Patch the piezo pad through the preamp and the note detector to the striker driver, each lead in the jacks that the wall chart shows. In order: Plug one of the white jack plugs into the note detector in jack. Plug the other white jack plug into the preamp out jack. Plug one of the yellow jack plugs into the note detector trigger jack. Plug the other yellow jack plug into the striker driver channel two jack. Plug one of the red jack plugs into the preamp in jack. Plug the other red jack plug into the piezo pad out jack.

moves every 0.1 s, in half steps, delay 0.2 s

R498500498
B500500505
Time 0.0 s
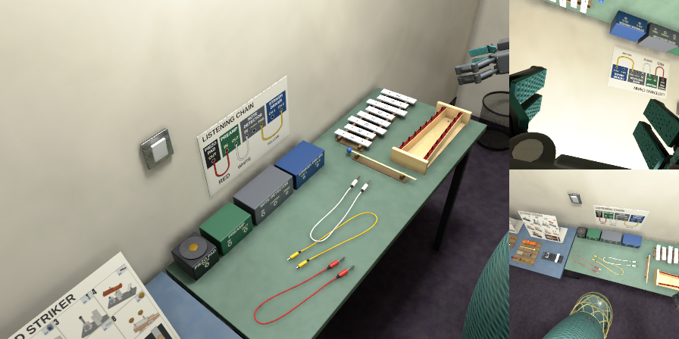C542 R628667523426545550441492420112e780692485

B500500519
B500500537
R494500501 B500500552
R494500501 B500500559
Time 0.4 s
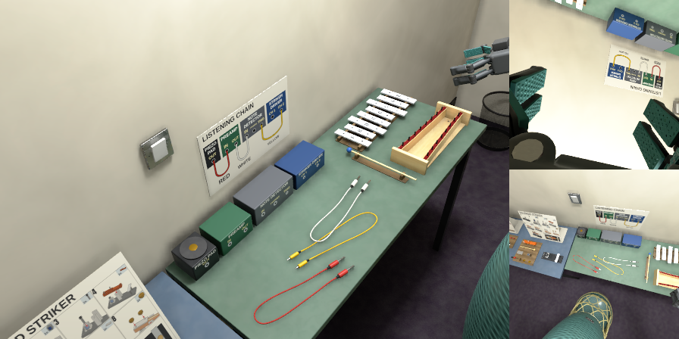C542 R615667522422545544448492415112e772692493

B500500560
B500500555
B500500544
B500500528
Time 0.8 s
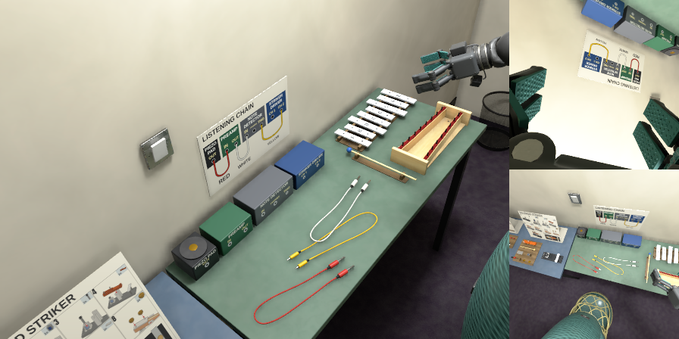C542 R590668516417545531461492408112e747692513

hold
R506498499
R504498500
hold
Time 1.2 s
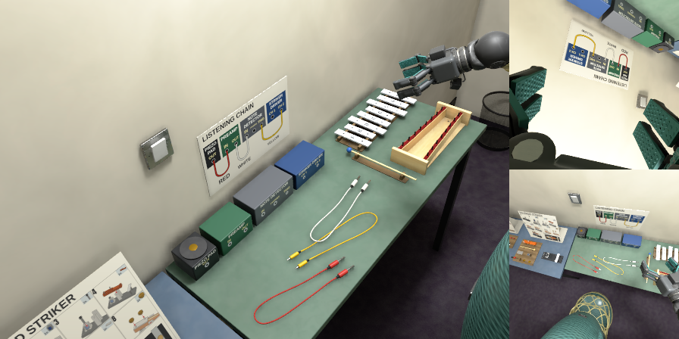C542 R583667513415545527466492406112e739692518

hold
hold
hold
R495510505501502508460
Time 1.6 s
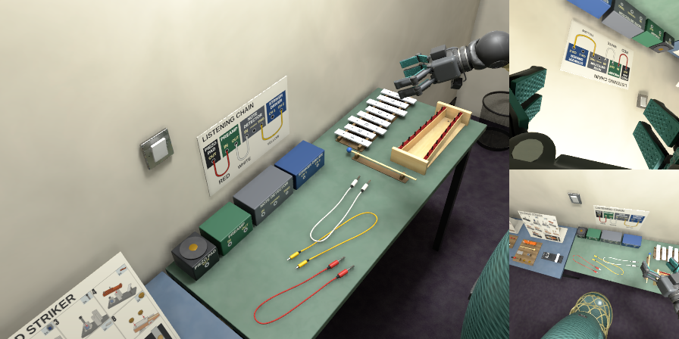C542 R583667513415545527466492406112e739692518

R487524512504506518460
R484546516505506528460
R480562520506504534460
R482570520506498534479
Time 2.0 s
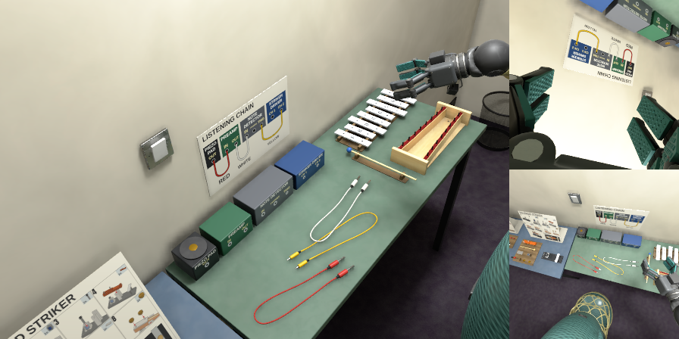C542 R581673516411535531464490407075e743695516

R484570516504490530500
R486568514503488526500
R488566514505486522500
R488564514506482513500
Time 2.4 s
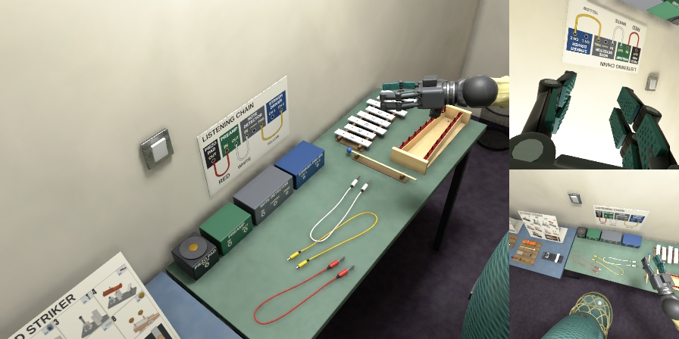C542 R576689520404511527472484405055e750700510

R489558511505482507500
R487558512505482507500
R487554510507482505500
R491540507506484501500
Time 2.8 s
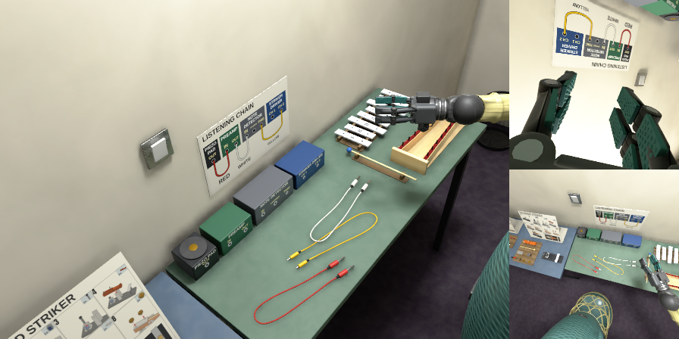C542 R574700523401504515484486402055e752702509

R494524503504490500500
R496516502504492498500
R496516502504492498500
R494518503504494496500
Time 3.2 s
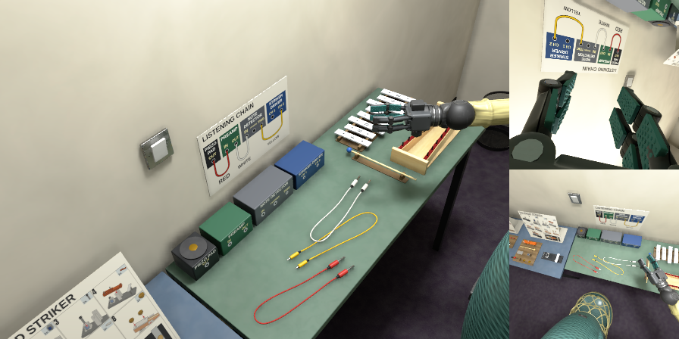C542 R573707524400503506493490401055e751703510

R494516503504494498500
R494516501504492498500
R494514501504492498500
R494518503504492496500
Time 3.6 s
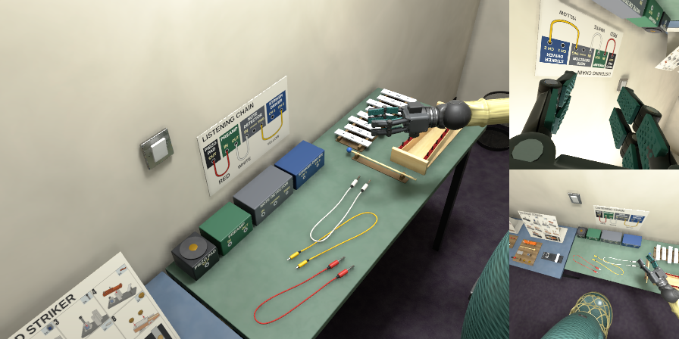C542 R572710525400504501498493400055e749701511

R496516502504492496500
R496516502505492495500
R496516502506492497500
R496518502504492498500
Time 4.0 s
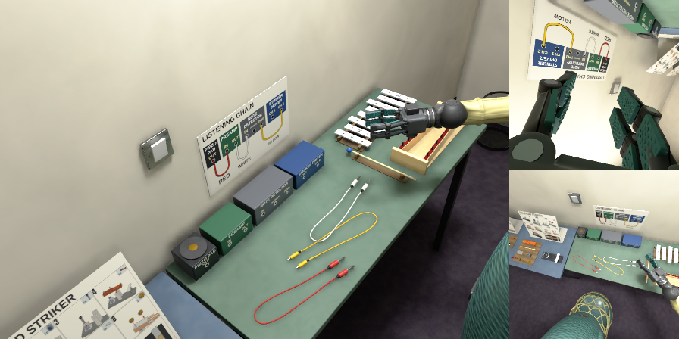C542 R571714526400507495504496400055e748700512

R494516503504492498500
R492524503507488493500
R490534503511484487500
R489540505512482482500
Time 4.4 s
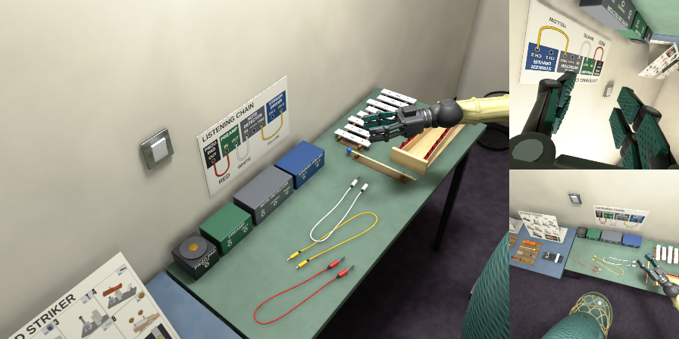C542 R570718526401510488512500401055e746700514

R491540507514482482500
R489542505516480480500
R485552506519474470500
R483562506524472461500
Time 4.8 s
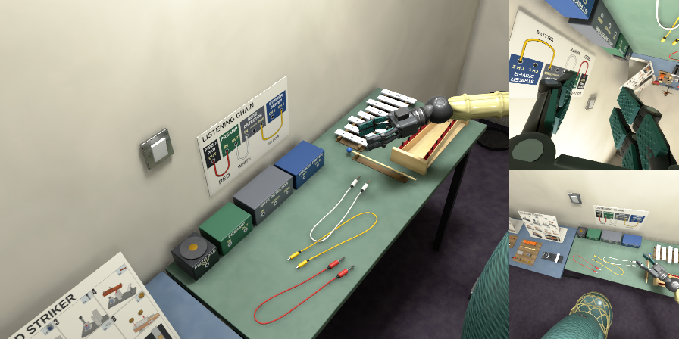C542 R568727528406524476526508404055e740701518

R481566508529472452500
R481564506532472448500
R480562504534474446500
R482560500536476445500
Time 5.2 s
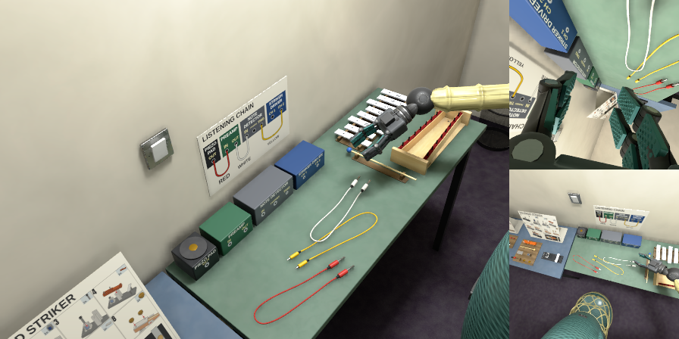C542 R564741529426558466550514414055e725701527

R484558498536476445500
R484554498536478445500
R486554498536480447500
R488554497536480449500
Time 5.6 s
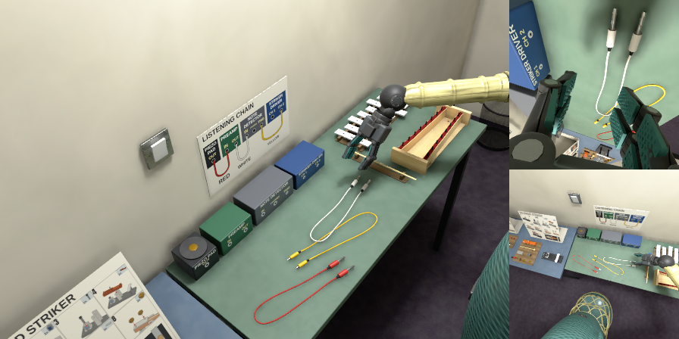C542 R561756530465591478571510430055e704697536

R489552495531482458500
R491546495526486465500e418548518
R495538495519490474500
R497532494512492480500
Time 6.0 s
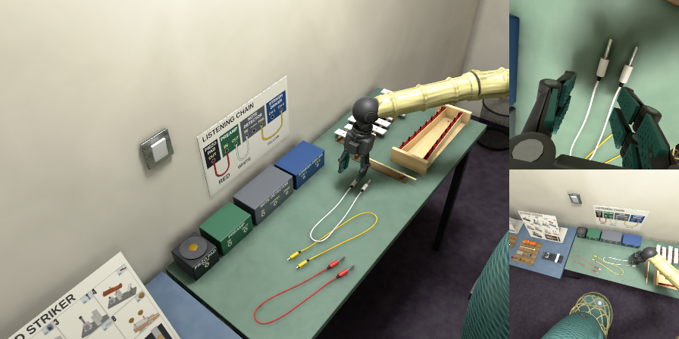C542 R559765529491599494580504440055e684696541

R497514494
R499502494502498498500
hold
hold
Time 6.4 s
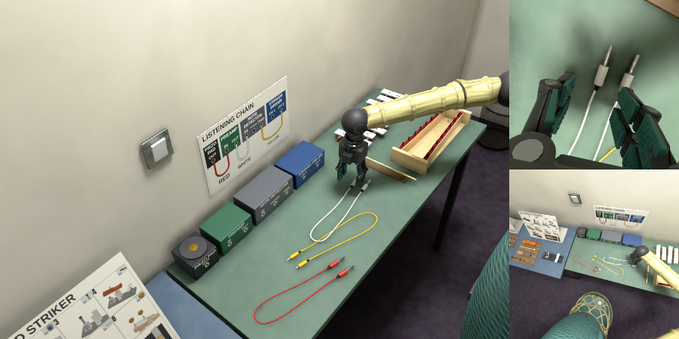C542 R559770529500600500582500443055e678700541

hold
hold
R500498496
R500498496
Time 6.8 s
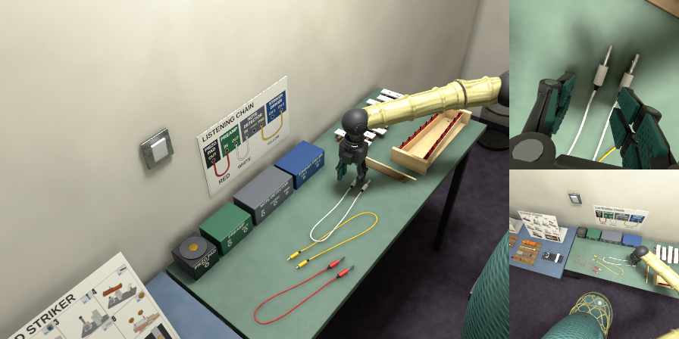C542 R559770529500600500582500443055e678700541

hold
hold
R504518502500502500469
R507536505500504500500
R507544505
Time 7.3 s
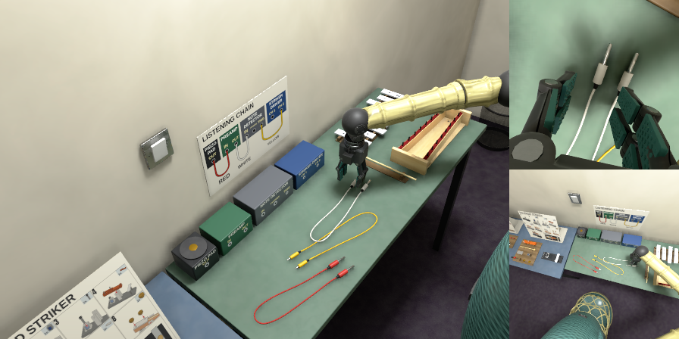C542 R559770529500600500582500443055e678700541

R506542503502502500500
R504532500
R500518498e502514500
Re502512500
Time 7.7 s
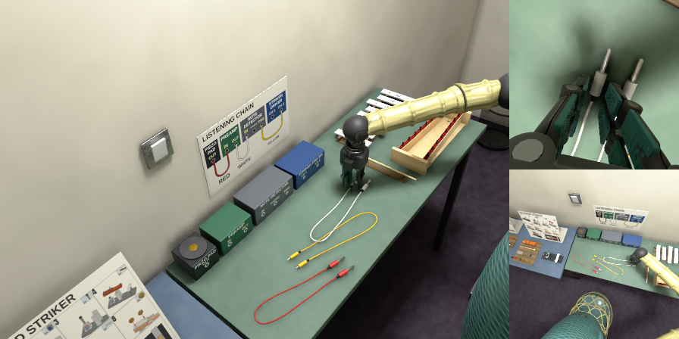C542 R560779530500600500581500441024e679702541

R500504500
hold
R500504500500500500476
hold
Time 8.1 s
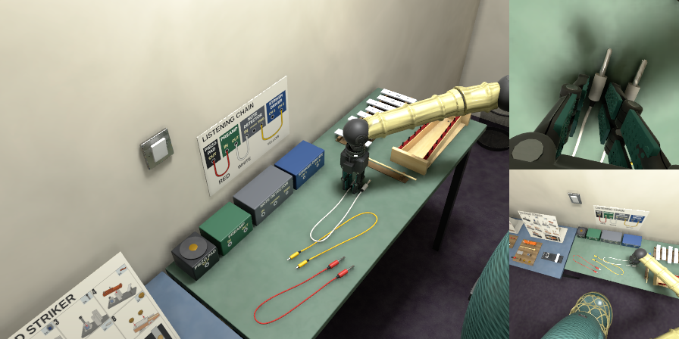C542 R560780530500600500581500441024e679704541

hold
R498502500
hold
hold
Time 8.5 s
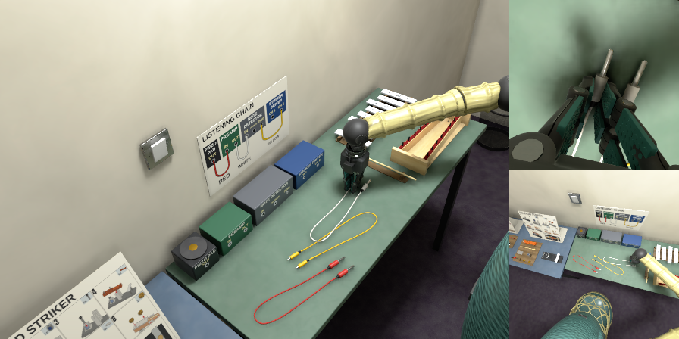C542 R560780530500600500581500441013e679704541

R496482496501496506500
R489460489502492514500
R475444473499482524500
R459442459498474534500e528498495
R437450443497466539500e518508498
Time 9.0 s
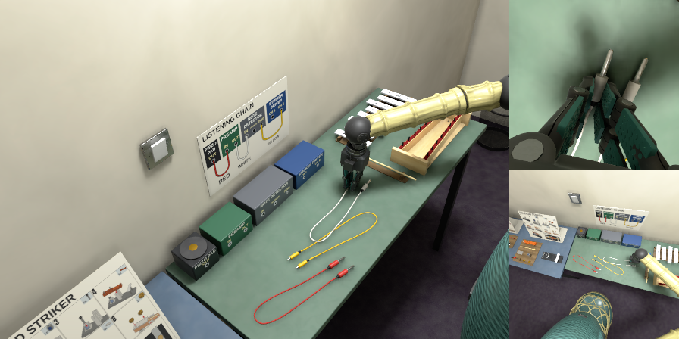C542 R558775528493600500583506445013e682702541

R422462433497460539500e492512501
R413474426497454539500e476516503
R410482424496452537500e466520504
R411492428498450530500e446526504
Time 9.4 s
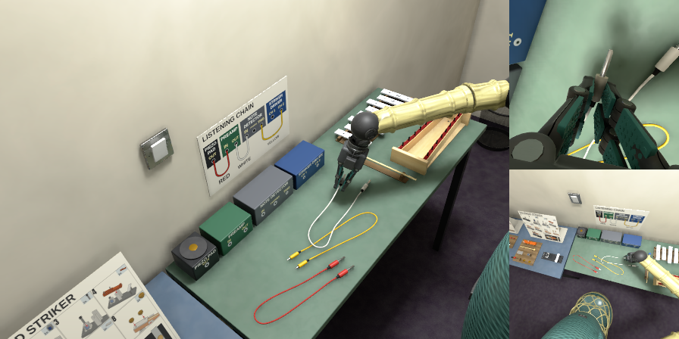C542 R544765515467594492590529468013e681704541

R407500428499448528500e432528504
R405510429501446526500e420532501
R405514433505446524500e411538498
R408520440507446521500e409540495
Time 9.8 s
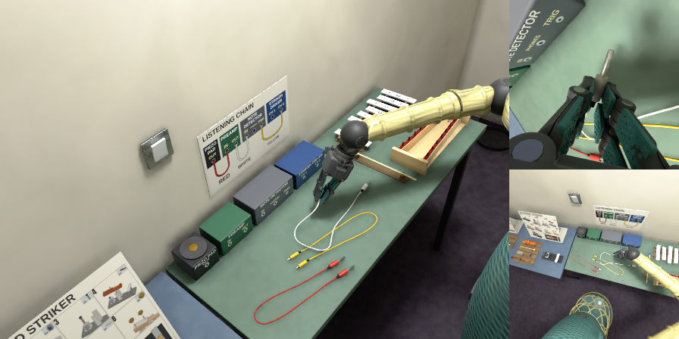C542 R525764500453585476587548502013e667710542

R411528446508446519500e406538491
R423534461512446519500e416538488
R439536475514448516500e430538486
R461532491510458513500
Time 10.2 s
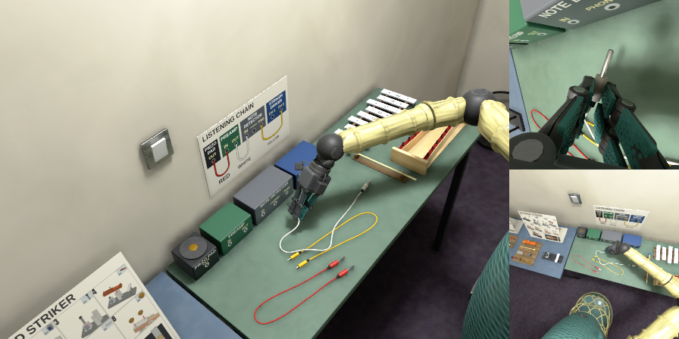C542 R506769487454580461571559537013e647717540

R478524499507474507500
R492512501504488504500
R498504498502496502500
hold
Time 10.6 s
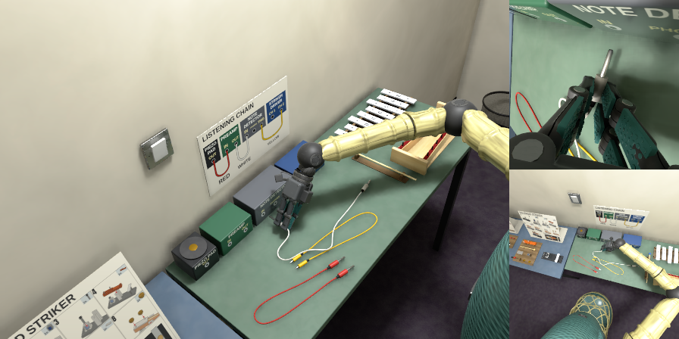C542 R499775486459579454553561558013e640722538

hold
hold
hold
R500498502
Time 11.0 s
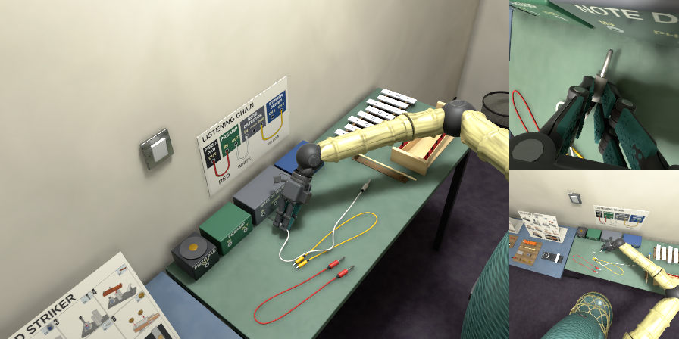C542 R498775486459579454553561559013e640722538

R500500502
hold
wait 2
R491496505498500498500
R481494512498498498500
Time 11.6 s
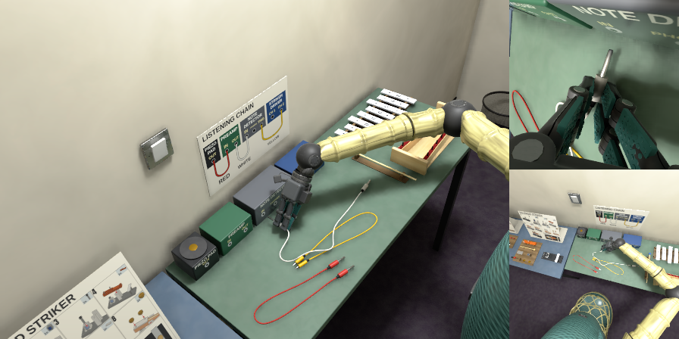C542 R499775486459579454553561559013e640722538

R480496515
R483498512e485506496
R485498512
R486500514
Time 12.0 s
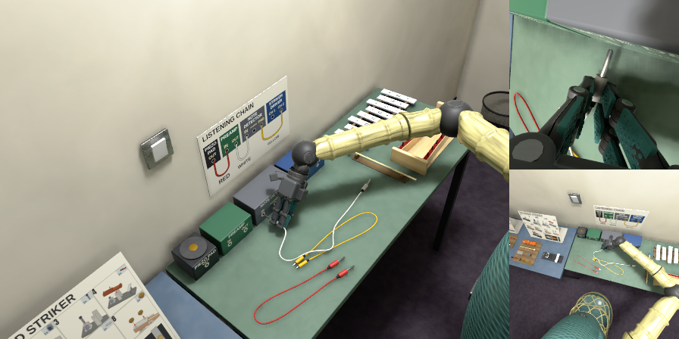C542 R495775488460579453553562558013e636722537

R486500514
R487500512
R488500514
R487500512
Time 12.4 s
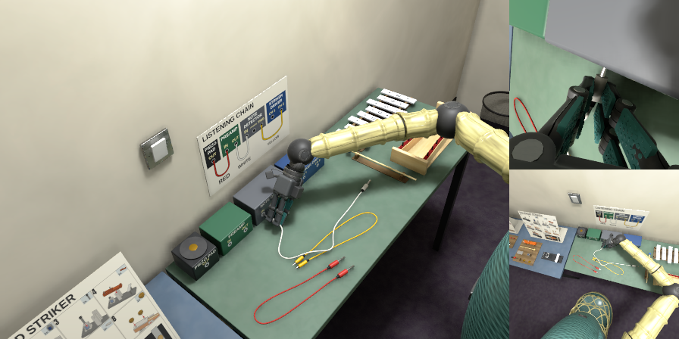C542 R492774491460579453553562558012e634722536

R487500512
R484500516
R484500516e492506497
R488500514
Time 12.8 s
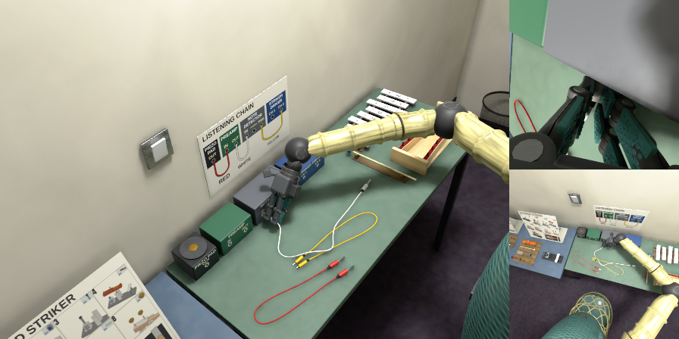C542 R490774493460579453553562558012e632722536

R491500509
hold
hold
R496500504
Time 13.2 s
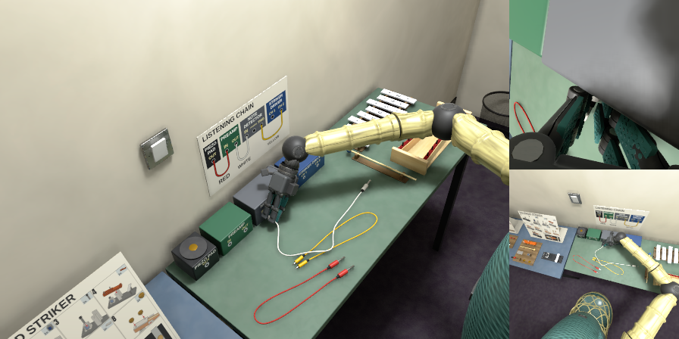C542 R489774494461579452553562559012e631723536

R502500500
R502500498
hold
hold
R502500498500500500523
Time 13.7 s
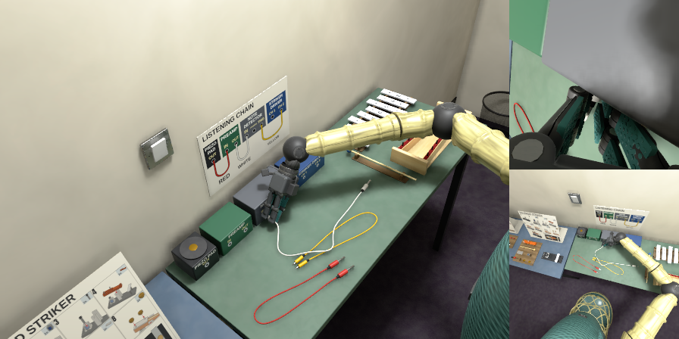C542 R489774493460579453553562558012e632722536

hold
hold
hold
hold
hold
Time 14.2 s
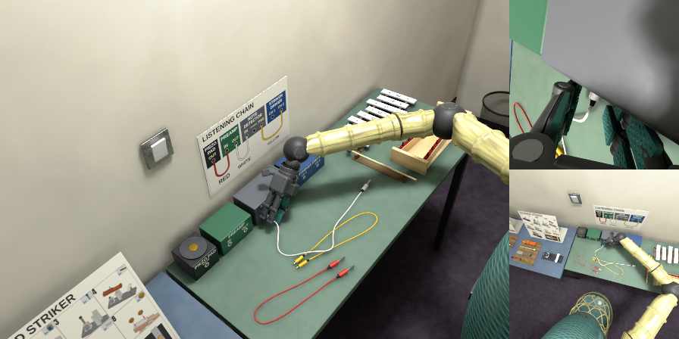C542 R490775493460579453553562558036e632722536

R506494501
R514484502
R529474505498506498500
R545470509495516495500e554484514
R564470515493530491500e577478517
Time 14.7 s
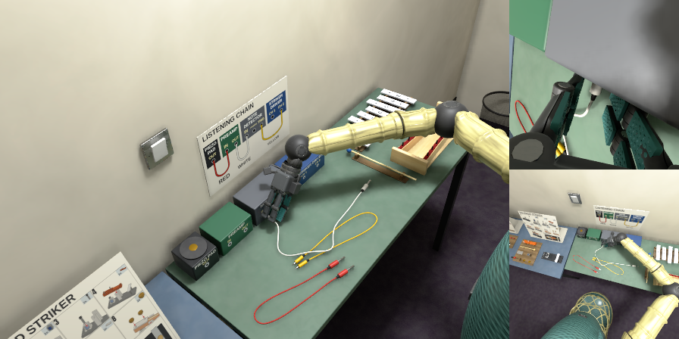C542 R493772494459579453554562557036e636720537

R581472521490542487500e593472517
R592476525490548485500e602470514
R598480531490550485500e608468509
R603484536490552483500e611466505
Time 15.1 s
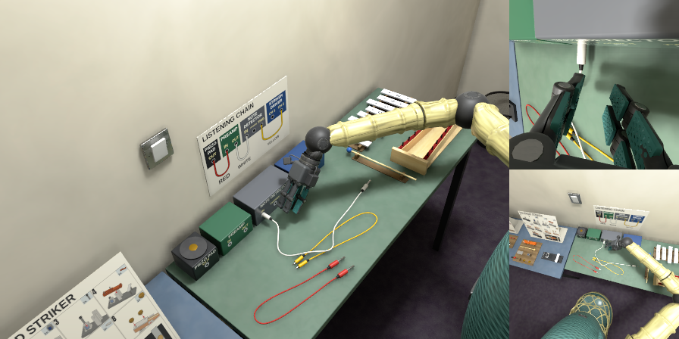C542 R510766498454580461573559535036e655715541

R605488538492552481500e605464500
R601490540495550478500e592470495
R599494541497550476500e584472492
R597498541499548474500e575472491
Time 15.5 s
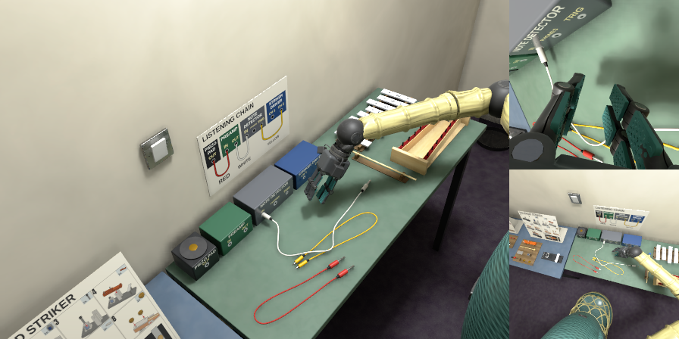C542 R532763507453585475587549500036e678708541

R598502543503546471500e563474490
R596506543504546467500e547482490
R589512540504542463500
R577520537503540459500
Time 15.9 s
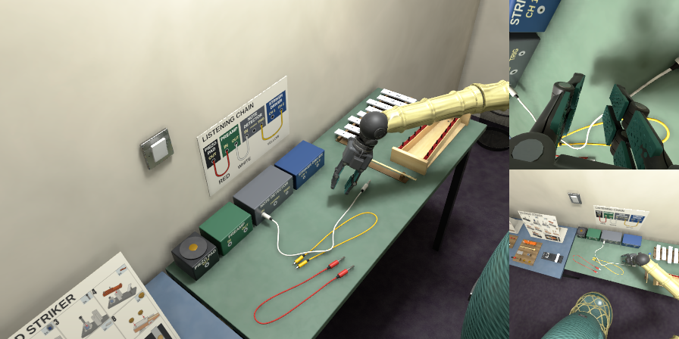C542 R553764516465593491590531468036e693703539

R562528531503536457500
R541528523501530460500
R520526512500520470500
R507518505502510480500
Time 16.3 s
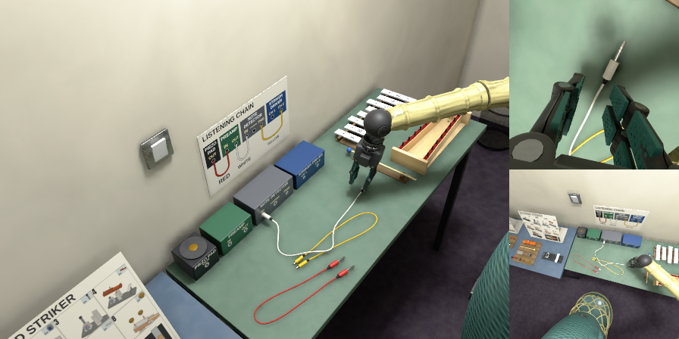C542 R567769523491600499583507445036e691700539

R500508502501504490500
hold
hold
R498514496502500500488
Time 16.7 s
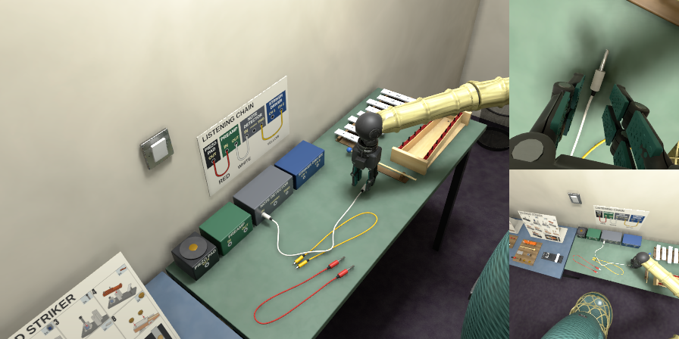C542 R568771524500600500581500441036e687700540

R498530496
R500536498500502500500
R502534500
R504526500
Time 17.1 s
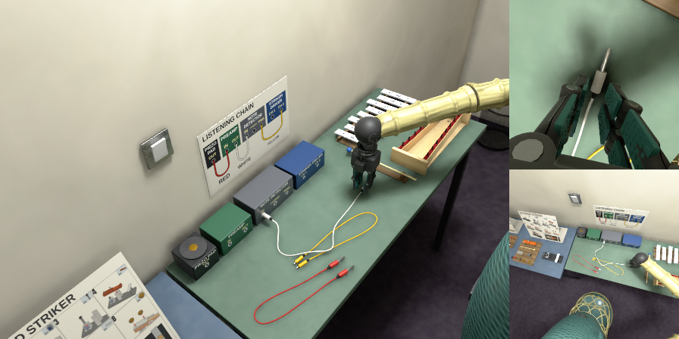C542 R568776524500600500580500440024e686701540

R502516498
hold
hold
R498502498500500500477
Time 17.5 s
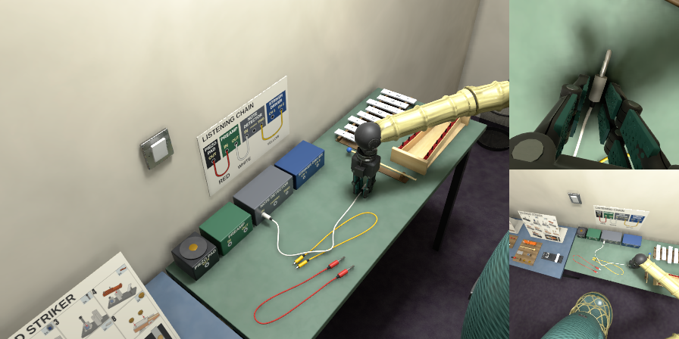C542 R568780524500600500580500440024e686702540

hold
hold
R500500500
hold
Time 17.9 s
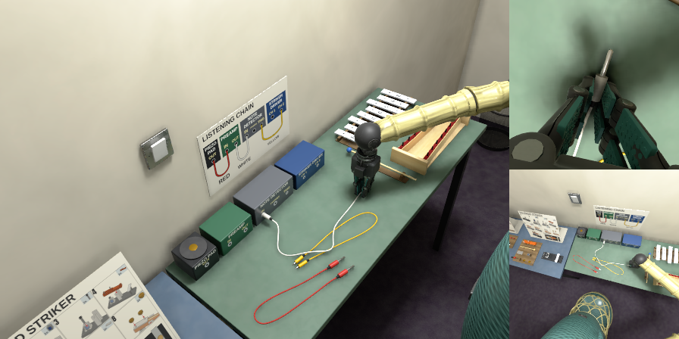C542 R568780524500600500580500440012e686702540

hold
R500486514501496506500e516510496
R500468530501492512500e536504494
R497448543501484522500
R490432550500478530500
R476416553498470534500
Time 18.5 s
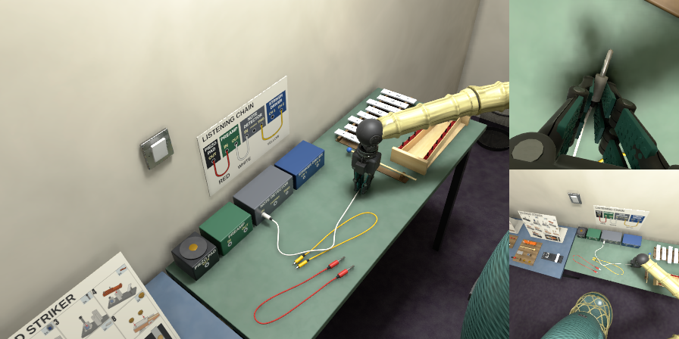C542 R568776528494600500582505444013e692702539

R457412545496466537500e531494492
R434420518496462535500
R416440486498460532500
R404462455500458530500
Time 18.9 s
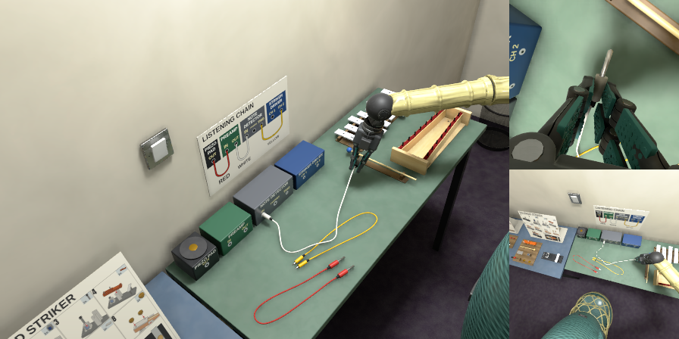C542 R561758538469595493589526463013e698700538

R404480437499456528500
R409496426501454526500
R412506422503454522500
R416514417504452520500e423546509
